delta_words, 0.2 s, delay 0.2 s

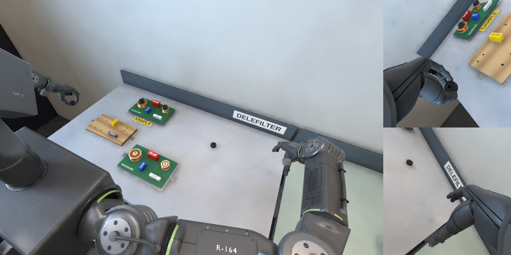R 331 578 397, 0 100 0, -5 0 100, 81, tips 13 -11 103, 20 89 104, 5 90 105, -9 34 57, -18 32 53. L -568 613 749, 0 100 0, -67 0 -74, 21, tips 13 -21 104, 20 -55 105, 6 -56 105, -9 -36 47, -19 -35 43. Base. Camera 731, 2 72 69, 100 -2 0

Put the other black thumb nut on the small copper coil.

R left 18 down 6 away 16 ccw 1 close 18t500514501i500485501m500487500r500500499l500500498 L right 0 close 15t501488497i499506498m500506498r500500500l500500500 B500500500
